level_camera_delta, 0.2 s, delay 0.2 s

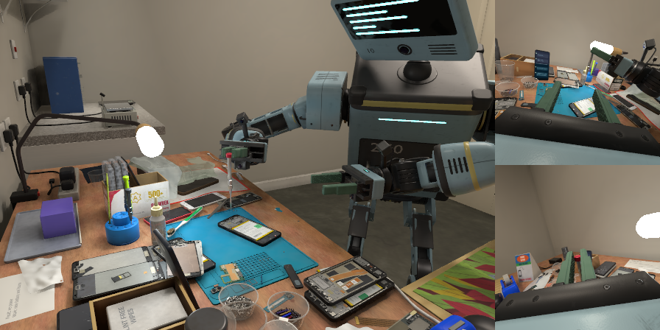R -37 203 739, -29 -21 -94, -96 0 29, 13. L 168 272 727, -98 1 -19, -19 0 98, 60. Camera 1169, 0 30 95, 100 0 0

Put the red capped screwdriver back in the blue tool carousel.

R501499499500500500487 L500500500
